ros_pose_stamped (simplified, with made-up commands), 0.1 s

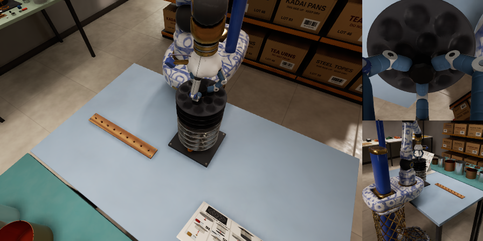R 342 207 1086, -1 0 -100, -100 -5 1, 28, tips 0 -24 131, 20 9 132, -18 9 131. Base. Camera 721 378 1515, -48 -32 -82, -52 85 -3
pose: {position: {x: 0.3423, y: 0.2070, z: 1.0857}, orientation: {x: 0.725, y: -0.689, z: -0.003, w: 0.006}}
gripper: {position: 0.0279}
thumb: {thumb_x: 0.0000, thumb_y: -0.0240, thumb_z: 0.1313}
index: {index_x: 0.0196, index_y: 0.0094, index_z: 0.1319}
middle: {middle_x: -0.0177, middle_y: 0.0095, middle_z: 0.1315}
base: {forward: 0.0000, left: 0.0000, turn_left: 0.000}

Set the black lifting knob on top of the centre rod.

pose: {position: {x: 0.3416, y: 0.2076, z: 1.0854}, orientation: {x: 0.573, y: -0.819, z: 0.000, w: 0.005}}
gripper: {position: 0.0131}
thumb: {thumb_x: 0.0000, thumb_y: -0.0170, thumb_z: 0.1283}
index: {index_x: 0.0106, index_y: 0.0034, index_z: 0.1269}
middle: {middle_x: -0.0114, middle_y: 0.0054, middle_z: 0.1275}
base: {forward: 0.0000, left: -0.0002, turn_left: 0.000}
